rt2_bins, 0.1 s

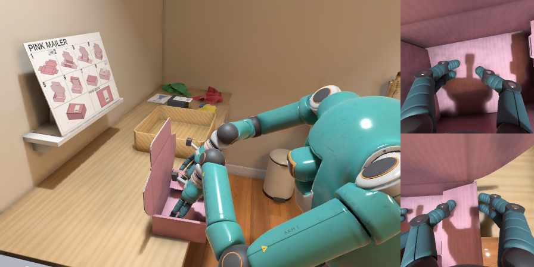R 517 -110 72, 60 1 -80, 3 -100 0, 41, tips 0 -30 144, 12 28 146, -12 29 146. L 493 35 21, 38 0 -92, -17 -98 -7, 32, tips 0 24 144, 12 -21 145, -12 -29 145. Base. Camera 348 684 635, 13 -89 -44, -98 -18 7

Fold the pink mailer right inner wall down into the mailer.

0 130 127 122 124 130 126 184 128 114 131 128 140 131 128 140 131 128 128 128 128 128 128 220 128 128 128 128 128 128 128 128 128 128 128 128
